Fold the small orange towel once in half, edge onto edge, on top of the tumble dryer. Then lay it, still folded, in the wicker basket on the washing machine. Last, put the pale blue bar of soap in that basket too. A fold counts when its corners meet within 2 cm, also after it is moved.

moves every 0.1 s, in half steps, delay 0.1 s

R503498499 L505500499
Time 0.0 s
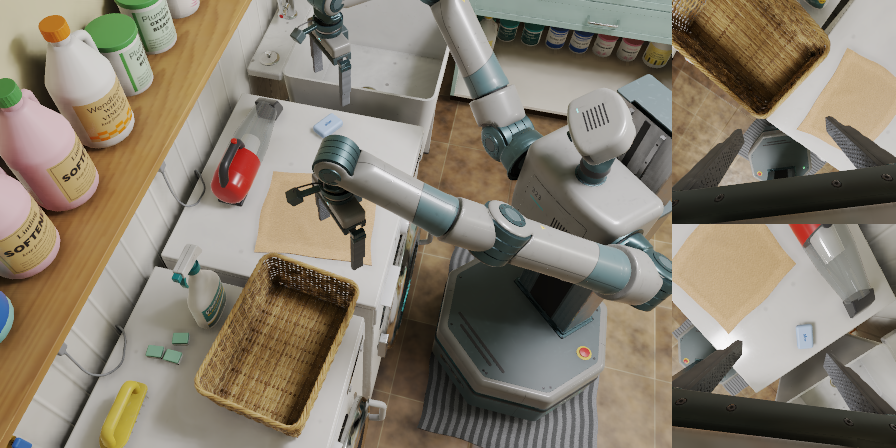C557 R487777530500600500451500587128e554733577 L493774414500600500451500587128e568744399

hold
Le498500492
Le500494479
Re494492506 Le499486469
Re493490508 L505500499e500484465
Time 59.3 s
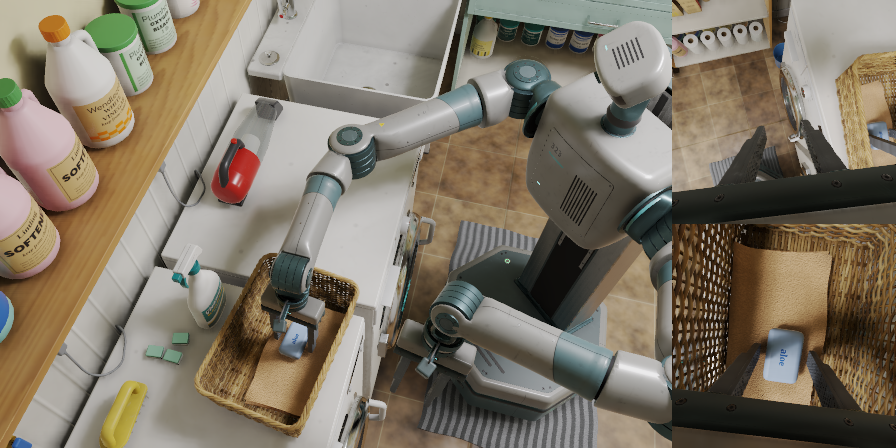C557 R465828380495599487408500538073e501764468 L526786336478595479408487537057e617715314

R504418505
R505396507500500500511 L501498503499500502512
R505382507e503432490
R509374512500500500511 L503498502500500500512
R517372519
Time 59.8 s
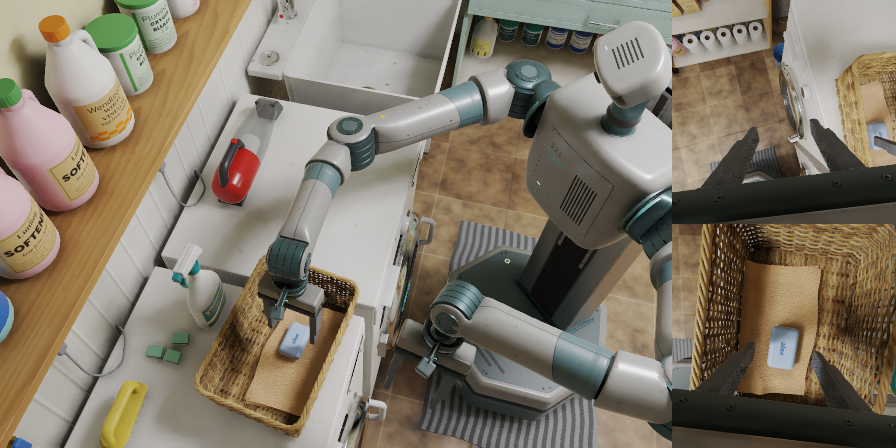C557 R466810381495599487408500538100e500753469 L526786336478595479408487537092e617715314

R532380533500500500511 L503498502500500500512
R547390546 L501498503
R564404561500500500511 L501498503500500500512
R576416568e486462568
R577432570501500498506e487468569 L501498503498500499512
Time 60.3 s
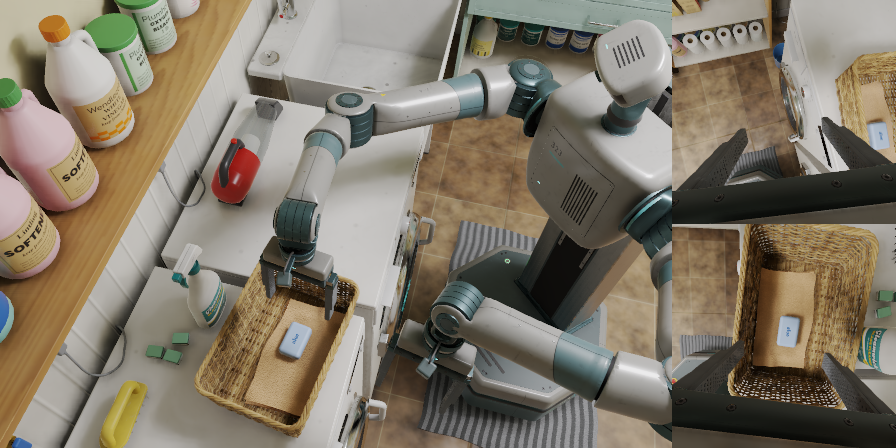C557 R474788388494599487408499538122e498743479 L526786336478595479408487537116e617715313

R572442563
R555458548501500498500
hold
R515490514 L502498501
hold
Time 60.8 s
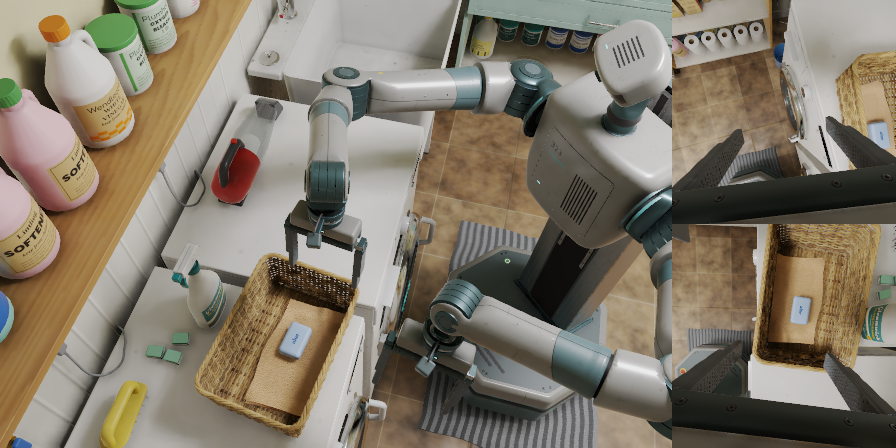C557 R485778398494599487408499538128e497738487 L526786336479595478408488537128e617715314

hold
hold
hold
hold
L501498503
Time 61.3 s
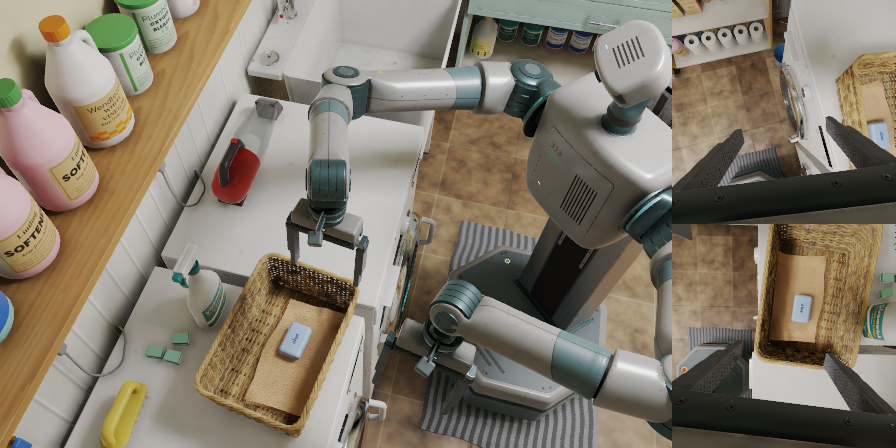C557 R485778398494599487408500538128e497738487 L526786336479595478408488537128e617715314

hold
hold
hold
hold
hold
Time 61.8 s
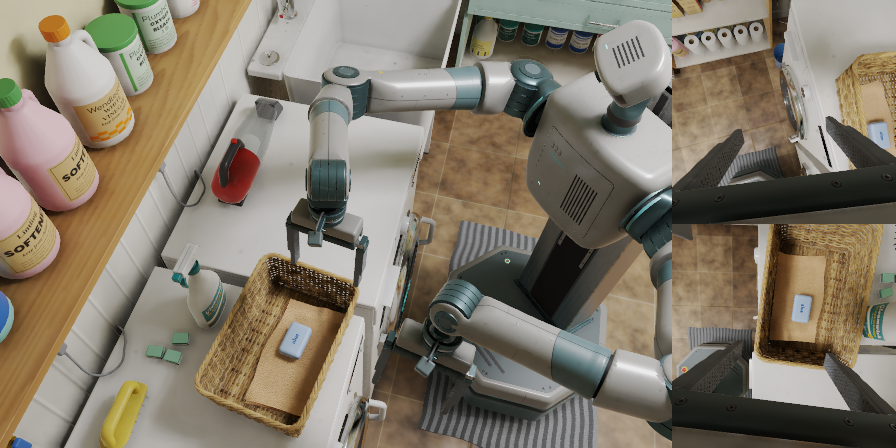C557 R485778398494599487408500538128e497738487 L526786336479595478408488537128e616715314

done
